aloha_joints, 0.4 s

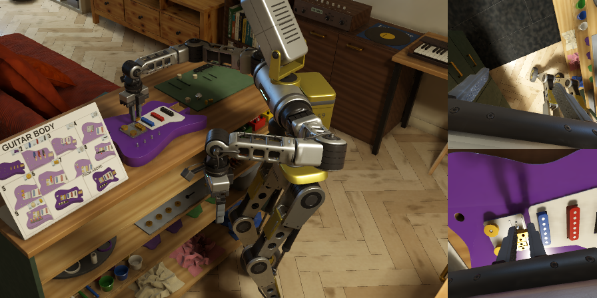R joints 86 44 -87 72 -92 89 82, 540 -294 86, -1 0 -100, -81 -59 0, 19. L joints -15 112 23 99 111 -93 17, 379 432 236, 0 0 -100, 0 -100 0, 110. Torso joints 423. Base. Camera 634 1447 1189, -21 -78 -59, -97 23 4
[-0.266, 1.946, 0.395, 1.731, 1.944, -1.615, 0.293, 1.00, 1.496, 0.764, -1.520, 1.258, -1.614, 1.557, 1.436, 0.17, 0.423, 0.000, 0.000, 0.000]

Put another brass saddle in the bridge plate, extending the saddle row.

[-0.267, 1.946, 0.395, 1.730, 1.945, -1.615, 0.292, 1.00, 1.493, 0.726, -1.520, 1.210, -1.619, 1.550, 1.427, 0.00, 0.423, 0.000, 0.000, 0.000]
